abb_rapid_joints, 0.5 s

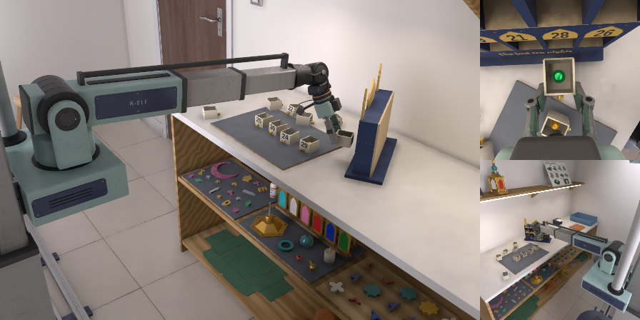R joints 3 85 171 173 -22 -72 62, 898 -125 87, 21 -36 -91, -87 -49 0, 45. Torso joints 692. Base. Camera -218 -1088 801, 52 70 -49, 81 -59 1
MoveAbsJ [3.0,85.1,171.0,173.5,-21.8,-72.3,61.8], vmax, fine, tool0;
g_MoveTo 45.4;
Set_torso [692.2];
Set_base [0.0,0.0,0.0];

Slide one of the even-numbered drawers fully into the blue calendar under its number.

MoveAbsJ [4.2,84.8,173.8,176.2,-21.6,-71.8,60.8], vmax, fine, tool0;
g_MoveTo 39.5;
Set_base [0.0,0.2,0.0];
